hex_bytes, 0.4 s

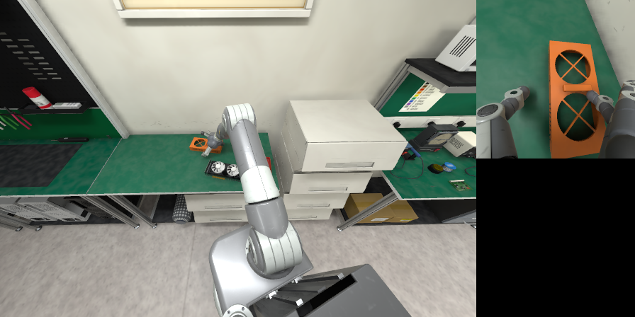R -227 830 788, -56 79 25, 23 -14 96, 110, tips 0 -62 176, 30 122 160, 0 70 176, -30 125 157. Camera 1693, 0 77 64, 100 0 0

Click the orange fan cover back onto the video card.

7F98067FC7FF800801B1280091F7F48007758668005FF7CE800794858
